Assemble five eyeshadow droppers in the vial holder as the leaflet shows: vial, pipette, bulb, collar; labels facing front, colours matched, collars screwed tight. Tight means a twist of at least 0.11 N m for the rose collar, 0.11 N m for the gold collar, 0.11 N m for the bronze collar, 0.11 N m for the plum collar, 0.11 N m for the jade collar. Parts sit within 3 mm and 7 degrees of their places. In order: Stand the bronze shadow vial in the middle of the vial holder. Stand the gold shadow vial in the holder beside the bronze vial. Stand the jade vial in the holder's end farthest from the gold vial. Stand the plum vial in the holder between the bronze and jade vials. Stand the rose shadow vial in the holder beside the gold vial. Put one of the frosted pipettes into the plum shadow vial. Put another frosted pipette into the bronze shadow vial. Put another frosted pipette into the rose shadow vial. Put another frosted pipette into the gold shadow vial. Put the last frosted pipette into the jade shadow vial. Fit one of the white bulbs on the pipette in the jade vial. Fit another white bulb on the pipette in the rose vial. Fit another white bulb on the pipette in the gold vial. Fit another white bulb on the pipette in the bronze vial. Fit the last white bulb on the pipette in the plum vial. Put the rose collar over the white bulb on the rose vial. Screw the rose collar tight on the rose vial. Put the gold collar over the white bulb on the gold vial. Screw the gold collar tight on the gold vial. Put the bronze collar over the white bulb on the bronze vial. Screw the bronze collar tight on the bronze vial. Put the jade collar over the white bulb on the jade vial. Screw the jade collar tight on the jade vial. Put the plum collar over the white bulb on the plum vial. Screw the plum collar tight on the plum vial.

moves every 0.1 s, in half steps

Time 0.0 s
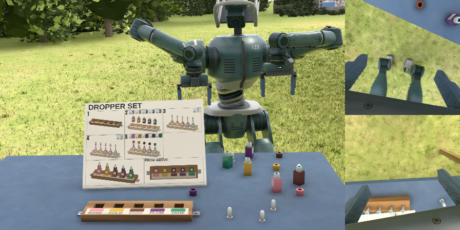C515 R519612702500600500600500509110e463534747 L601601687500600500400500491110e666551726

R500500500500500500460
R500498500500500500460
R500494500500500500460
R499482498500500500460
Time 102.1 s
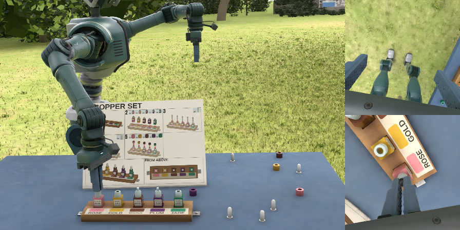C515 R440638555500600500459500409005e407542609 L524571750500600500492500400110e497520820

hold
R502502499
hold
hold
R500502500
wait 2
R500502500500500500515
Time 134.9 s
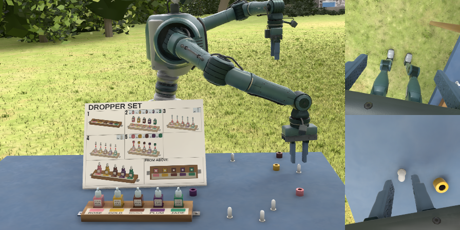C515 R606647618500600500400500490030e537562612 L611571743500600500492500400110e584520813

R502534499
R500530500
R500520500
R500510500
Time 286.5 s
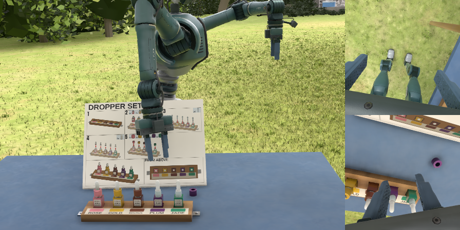C515 R485625582508598482590500543042e480501618 L611571743500600500492500400110e584520813

R501502502
hold
hold
B497500498
B489500494
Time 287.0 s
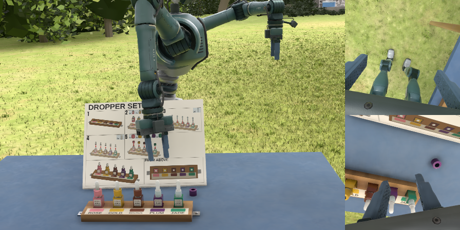C515 R485625582508598482590500543042e480501618 L611571743500600500492500400110e583520813

B476501487
B463501480
R496498501499500498500 B452501474
B444502469
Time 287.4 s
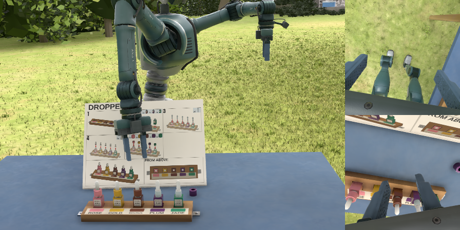C515 R463625584507598481593500538042e460501620 L597571738500600500486500401110e574520810

B438503466
R498500501 B434503464
B433503464
B435503464
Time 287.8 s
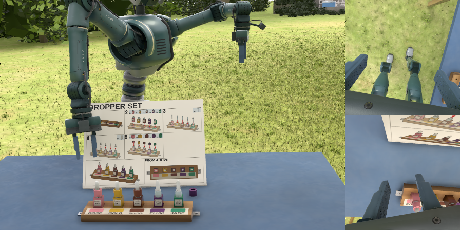C515 R426625591506598481596500529042e421501629 L573571732500600500477500403110e554520805

B439502466
B446502470
B456501476
B467501482
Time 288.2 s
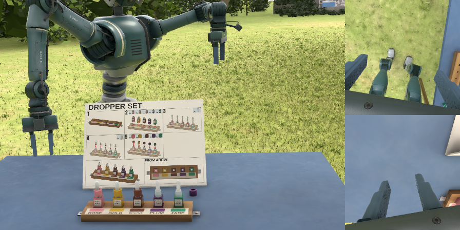C515 R385625603504598480598500519042e388501639 L545570728500600500468500405110e537520803

B479501488
B490500493
B490498489
B480495474
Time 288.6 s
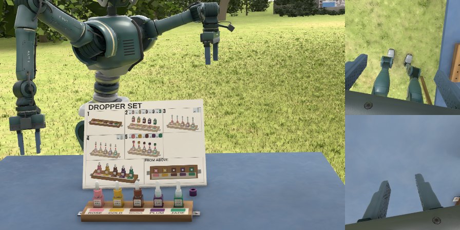C515 R375625606503598480599500516042e378501642 L539571727500600500465500406110e532520802

B465492455
B454490442
B450490438
B452491441
